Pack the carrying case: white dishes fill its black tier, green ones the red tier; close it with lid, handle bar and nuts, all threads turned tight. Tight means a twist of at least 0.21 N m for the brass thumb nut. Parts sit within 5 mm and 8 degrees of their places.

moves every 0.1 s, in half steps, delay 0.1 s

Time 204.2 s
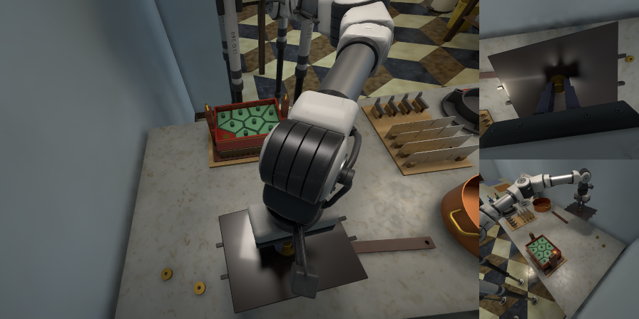C555 R516601272502600490403500476019e550550359

B500500521
hold
hold
hold
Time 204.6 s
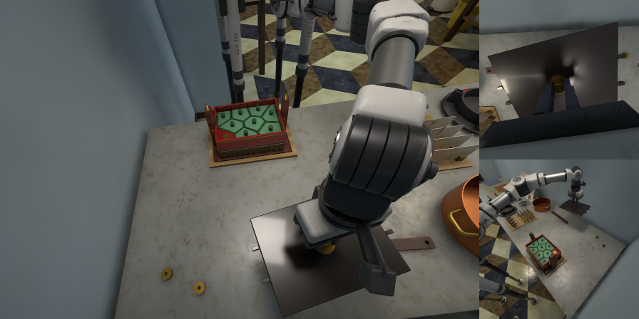C555 R528601273502600490404499471019e560550362

hold
R494498526
R484498553
R476496576
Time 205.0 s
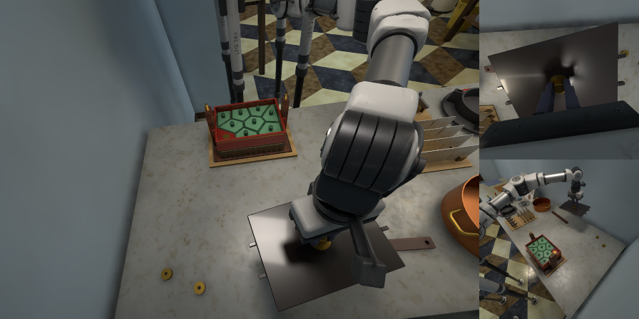C555 R527601276502600490404500471019e561549363

R472496592500502500500
R469498602502504500500
R467500606502506500500
R467498606502506500500
